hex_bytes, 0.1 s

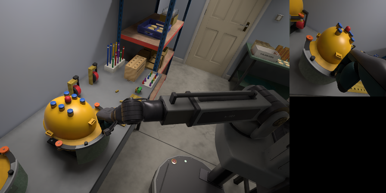R -72 580 427, -4 100 2, -75 -4 66, 0, tips 21 45 80, 18 50 119, 6 36 87, -9 32 78, -20 32 71. Base. Camera 782, 12 65 75, 98 -18 0

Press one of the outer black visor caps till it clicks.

7FC7F880875C82B80EFFF800800800800800800800800800800800800800800800800800800
